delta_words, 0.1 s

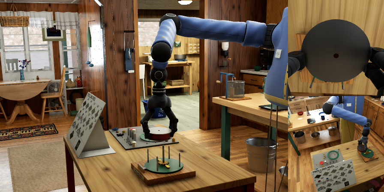R 60 404 1397, 0 100 0, 94 0 35, 90, tips 0 -60 176, 15 54 178, -15 51 178. Base. Camera 1396, 0 17 99, 100 3 0

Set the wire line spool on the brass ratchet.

R right 6 up 11 near 59 tipaway 0 close 15t500520499i500480498m500485498 B500500500
